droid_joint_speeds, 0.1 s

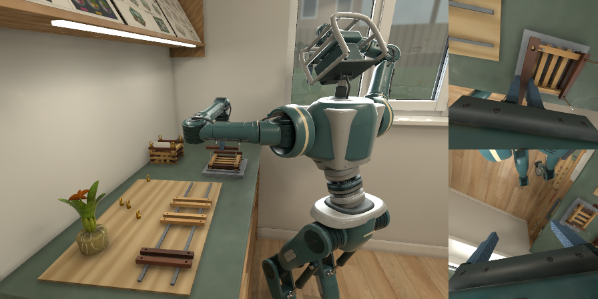R joints 161 39 -113 98 -34 108 -123, 302 -183 457, 0 0 -100, 0 100 0, 110. L joints 88 57 -80 107 -89 99 101, 444 267 155, 0 0 -100, 79 -62 0, 15. Torso joints 385. Base. Camera -574 776 550, 84 -43 -34, -46 -89 -2

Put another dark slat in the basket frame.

[0.00, 0.00, 0.00, 0.00, 0.00, 0.00, 0.00, 0.00, 0.00, -0.32, -0.04, -0.32, -0.03, 0.06, 0.01, 1.00, 0.000, 0.000, 0.000, 0.00]
